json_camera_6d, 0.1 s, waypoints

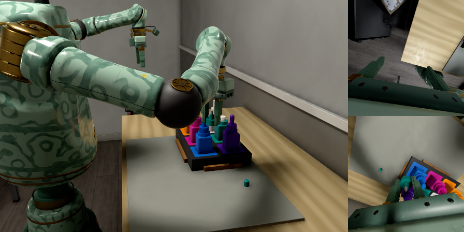R 106 10 814, 1 95 32, -77 -19 60, 29. L -154 -247 1319, 3 94 33, 24 31 -92, 110. Base. Camera 449, -2 -94 -33
{"right": {"position": [0.106, 0.010, 0.814], "rotation": [-0.633, 0.259, -0.729, -0.774, -0.195, 0.603], "gripper": 0.029}, "left": {"position": [-0.154, -0.247, 1.319], "rotation": [0.969, -0.105, 0.222, 0.244, 0.312, -0.918], "gripper": 0.110}, "base": [0.000, 0.000, 0.000]}

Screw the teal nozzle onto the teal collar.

{"right": {"position": [0.133, -0.027, 0.872], "rotation": [-0.444, 0.300, -0.845, -0.896, -0.131, 0.424], "gripper": 0.014}, "left": {"position": [-0.155, -0.248, 1.319], "rotation": [0.969, -0.096, 0.226, 0.245, 0.313, -0.917], "gripper": 0.110}, "base": [-0.001, 0.000, 0.000]}
